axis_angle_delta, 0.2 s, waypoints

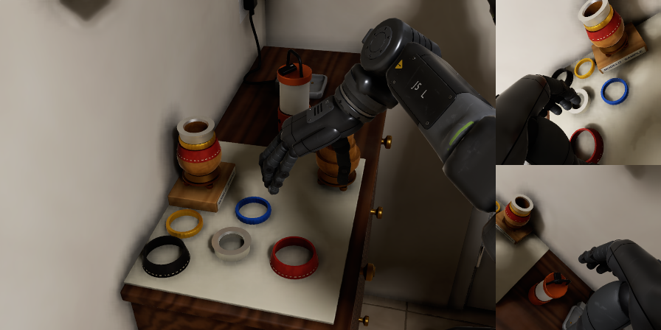R 405 -164 306, 0 0 -100, 100 0 0, 96, tips 15 -12 123, 21 106 124, 4 106 125, -13 107 122, -28 104 102. L 461 107 120, 0 -1 -100, -100 -1 0, 80, tips 15 1 124, 21 -94 125, 4 -95 125, -12 -95 122, -28 -95 107. Camera 466 739 622, 10 -79 -60, -99 -9 -5

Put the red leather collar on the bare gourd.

right position: 0.0 0.0 0.0
left position: 1.3 3.7 -3.5; rotation: 0.08 -0.01 1.00 8.0; gripper: 8.1; thumb: 0.0 0.1 0.0; index: 0.0 0.0 0.0; middle: 0.0 0.0 0.0; ring: 0.0 0.0 0.0; little: 0.0 0.0 0.0
